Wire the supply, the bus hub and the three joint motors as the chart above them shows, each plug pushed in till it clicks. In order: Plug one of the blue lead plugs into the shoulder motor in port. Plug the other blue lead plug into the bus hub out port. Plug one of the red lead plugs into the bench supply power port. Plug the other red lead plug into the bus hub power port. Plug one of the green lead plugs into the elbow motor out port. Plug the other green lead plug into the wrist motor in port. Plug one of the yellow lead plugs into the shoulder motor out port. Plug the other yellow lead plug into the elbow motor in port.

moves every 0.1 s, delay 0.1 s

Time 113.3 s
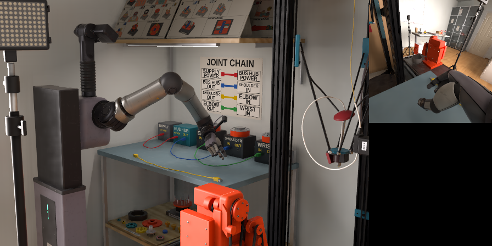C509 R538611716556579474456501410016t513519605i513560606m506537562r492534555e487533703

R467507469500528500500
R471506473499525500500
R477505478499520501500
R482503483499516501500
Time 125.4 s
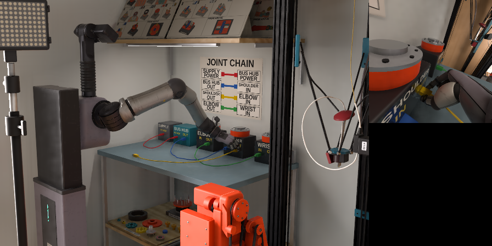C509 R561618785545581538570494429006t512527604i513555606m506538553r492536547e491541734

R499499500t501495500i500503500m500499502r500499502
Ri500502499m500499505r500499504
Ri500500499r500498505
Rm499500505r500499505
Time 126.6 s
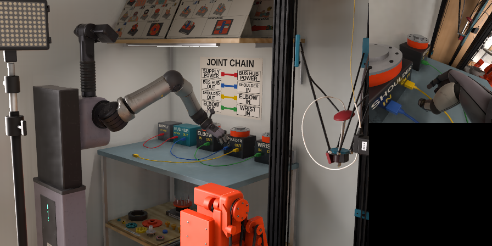C509 R540609779534589531552509415017t512519604i513560605m505537562r492533555e487531727

R437495504501522524500
R437496505501522525500
R437497504501522525500
R437498504501522524500
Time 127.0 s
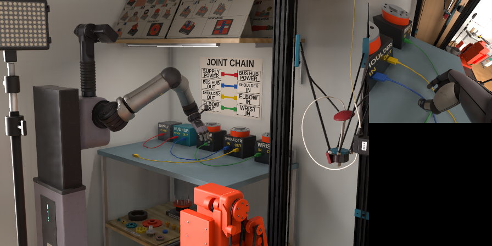C509 R518609780515595526524522405017t512519604i513560605m505537562r492533555e486529728

R438500504501522524500
R438501504501522524500
R439502504501522525500
R440503504501523525500
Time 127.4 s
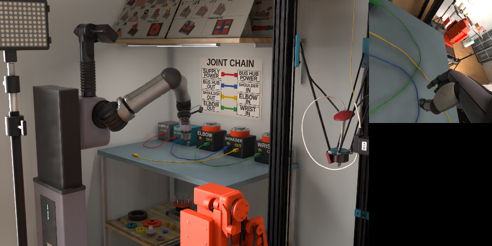C509 R500609781497597526496526403017t512519604i513560605m505537562r492533555e487530727

R441504503501523524500
R441506503501523524500
R441506503501522524500
R441507503501522525500
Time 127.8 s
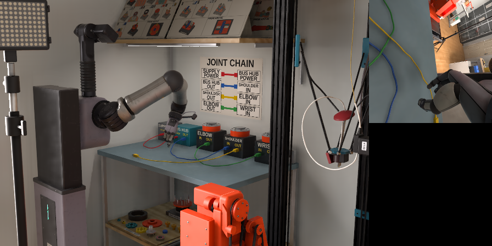C509 R479611782478593530463521409017t512519604i513560605m505537562r492533555e489534725

R441507503502522524500
R445507502501522523500e514528482
R450506502501520521500e515534480
R459506501501516518500e513533482
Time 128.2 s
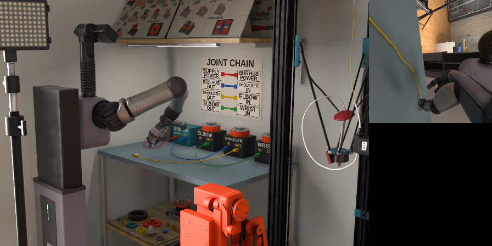C509 R459613783463584539438509422017t512519604i513560605m505537562r492533555e493542720

R467505501501513514500e509527485
R476503501501509510500e506520490
Re503512494
R494500501
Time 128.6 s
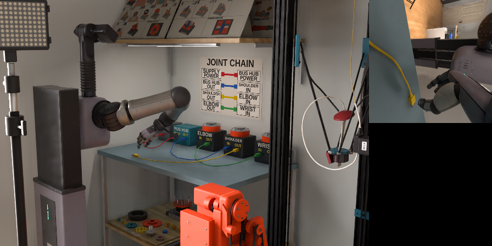C509 R450614784457578545428501431017t512519604i513560605m505537562r492533555e496549716

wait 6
R499500500
hold
hold
hold
R499500501
hold
hold
R494507506500502500500e502506505
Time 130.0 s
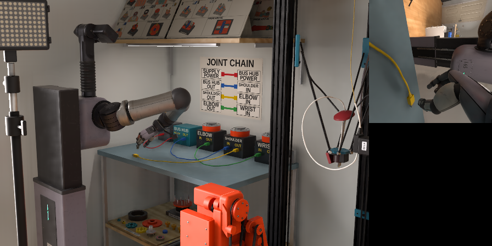C509 R450615784457578545428500431017t512519604i513560605m505537562r492533555e496550716

R489514511500504500500e504514509
R485519515500505500500
R484521516500505500500
R486520514e502515518
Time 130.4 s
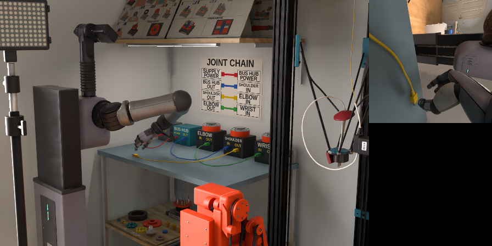C509 R447619787459578547425500434017t512519604i513560605m505537562r492533555e497554721

R489518512500502500500e502516514
R492514508e502515509
R495510506500501500500
R497506503
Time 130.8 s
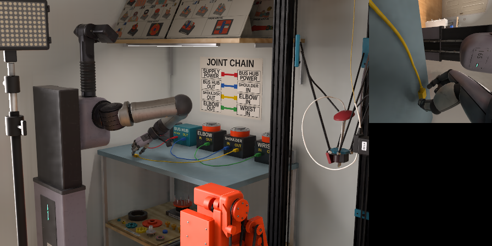C509 R443626791460578548424500436017t512519604i513560605m505537562r492533555e498559725

hold
hold
hold
Rt500504500i500496500
Rt500505500i500495500
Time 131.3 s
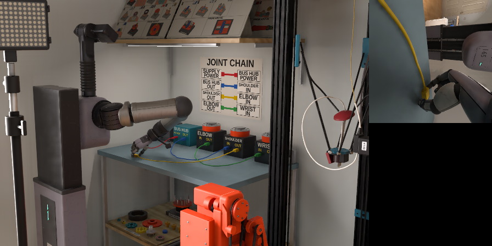C509 R443627792460578548423500436016t512520604i513559605m505537562r492533555e498559725

hold
Rt500504500i500495500
Rt500503500i500495500
Rt500503500i500495500
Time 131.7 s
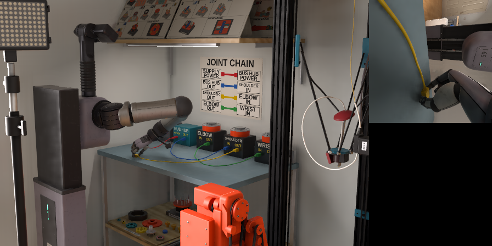C509 R443627792460578548423500436008t513525604i513553605m505537562r492533555e498559725

Rt500503500i501495500
Rt500501500i500497499
Rt501507498i502492497m500500499r500500499
Rt501512496i502487495m500500497r500500497
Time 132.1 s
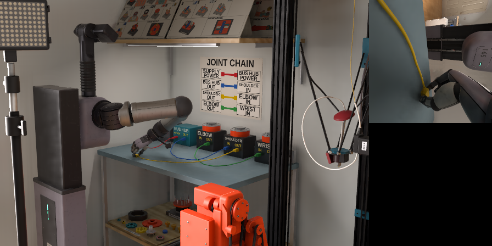C509 R443627792460578548423500436006t513525605i513551605m505537562r492533555e498559725

Rt501515495i502487495
Ri502487495m500500497
R498499500m500500497r500500498
R499491500500501500500i502486495r500500498
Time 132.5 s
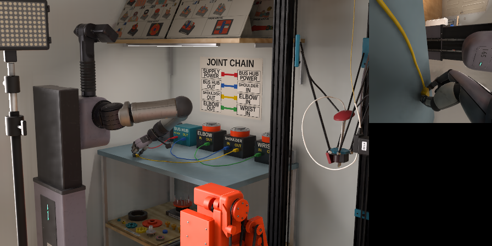C509 R443627792460578548423500436004t512527604i513550605m505537559r492534552e498559725

R500482501500504500500m500500497r500500498
R508472504500509500500
R516468507500516500500t502514495m500500498r500500498
R528472511500522500500m500500498
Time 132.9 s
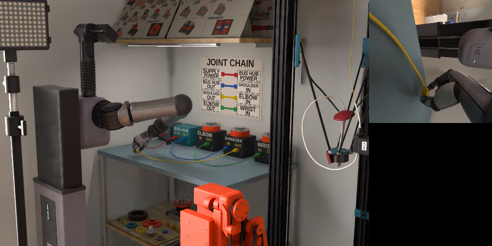C509 R445619793465578551417500444004t512527604i513550605m505537556r492534550e497556720

R537480514500527500500
R543486516500530500500t502514496m500500498r500501498
R545489517500531500500e498502475
R545492518500531500500e498504480
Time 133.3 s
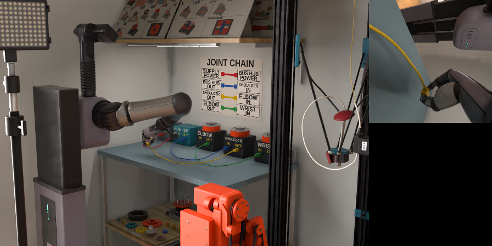C509 R462613799487578561402500479005t513527604i513550605m505537554r492534548e497554711

R546494518499532500500e498503485
R547497519499532500500r499501500
R548499520500531500500
R548502520500531500500
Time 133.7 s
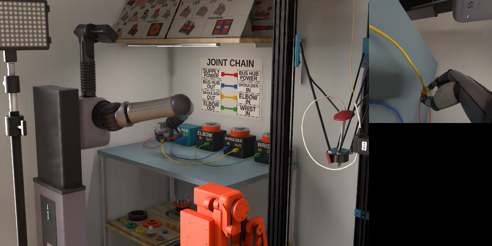C509 R478612805507579561401499512004t513527604i513550605m505537553r491535547e496555707

R549504520500531499500
R549506521500531499500
R548507523500530499500
R544509525500527499500
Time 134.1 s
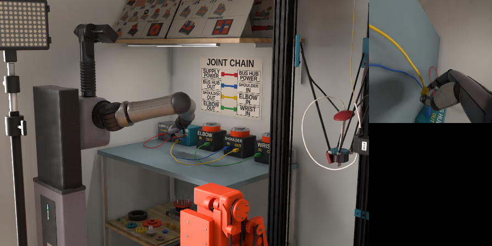C509 R496614812529579554412499548004t513527604i513550605m505537553r491535547e496553711

R539510525500523500500e502498525
R530509523500517500500e502502525
R522507520500512499500
R512504513500507499500
